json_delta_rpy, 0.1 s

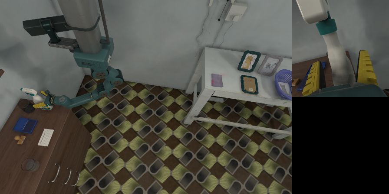R 507 139 128, 98 2 -17, 2 -100 0, 92. Base. Camera -375 636 1294, 6 -49 -87, -99 -16 3

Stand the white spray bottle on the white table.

{"arm": {"position": {"x": 0.7, "y": 0.5, "z": -0.4}}}
